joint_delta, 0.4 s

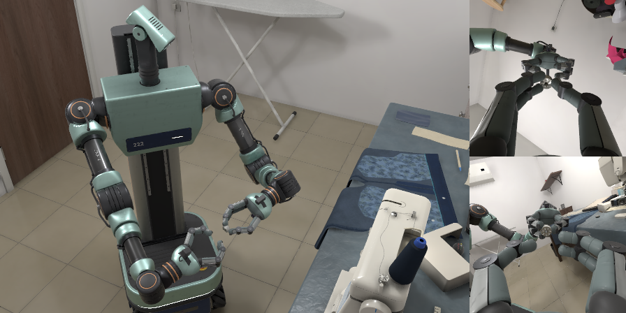R joints 56 -9 27 93 -105 14, 574 72 101, -36 92 17, 86 40 -31, 30, tips 0 -24 130, 12 23 130, -12 23 130. L joints 17 21 107 89 -72 -123, 555 118 110, 36 -92 -17, 86 40 -31, 10, tips 0 14 146, 12 -12 146, -12 -14 147. Torso joints 483. Camera 1556 -199 1131, -77 26 -59, 32 95 0

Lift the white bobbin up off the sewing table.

R499499503500501502499t500500500i500500500m500500500 L502486498492495497490t500491497i500506498m500507498
